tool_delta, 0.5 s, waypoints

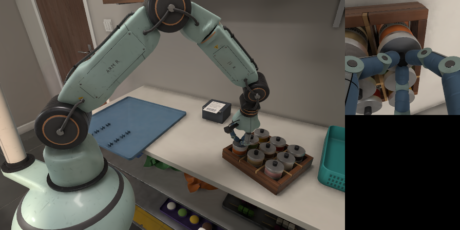R 236 507 672, 0 97 24, -4 -24 97, 9, tips 0 -13 144, 12 6 145, -11 6 145. Base. Camera 605, -3 49 87, 100 6 0

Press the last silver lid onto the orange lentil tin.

R500495521500501500491t500513493i482490488m519491488 B500500500
